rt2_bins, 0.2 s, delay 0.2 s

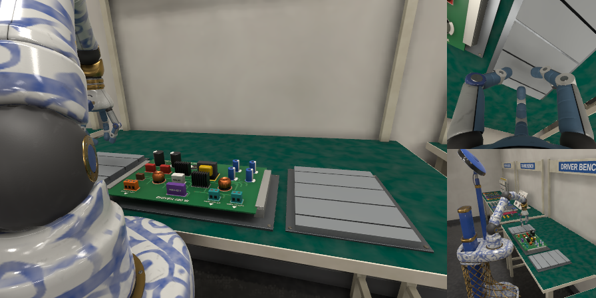R 338 447 105, 0 -1 -100, -37 93 -1, 38, tips 0 -27 146, 23 14 146, -24 13 147. Base. Camera 10 -267 299, 75 58 -33, 60 -80 -4

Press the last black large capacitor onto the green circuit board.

0 116 156 123 128 129 186 187 128 128 128 128 128 128 128 128 128 128 128 128
